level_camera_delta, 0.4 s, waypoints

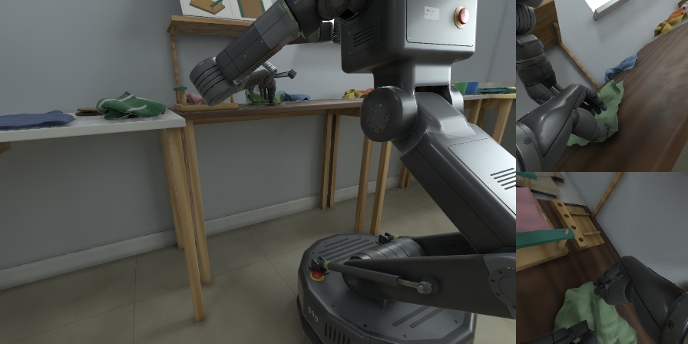R -41 -10 1184, 0 100 0, -81 0 58, 0, tips 17 41 125, 23 53 127, 4 47 125, -13 47 122, -27 49 110. L 59 43 1131, 6 84 54, -8 55 -83, 25, tips 15 -27 124, 21 -67 125, 4 -67 125, -13 -67 122, -27 -69 109. Base. Camera 848, -1 32 95, 100 3 0

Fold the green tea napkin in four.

R499500504501500502500t501523490i497482492m501495497r500500500l500500500 L498501496500500500502t499502501i500500500m500500500l500500500 B500500500
